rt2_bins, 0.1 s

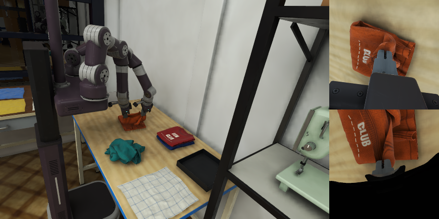R 319 32 98, 26 38 -89, -14 -89 -43, 3. L 449 15 97, 7 43 -90, -14 -89 -43, 2. Base. Camera -178 -1068 711, 55 73 -41, 82 -56 11

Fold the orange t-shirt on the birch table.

0 129 135 135 118 129 129 254 129 136 133 118 130 127 253 128 128 128
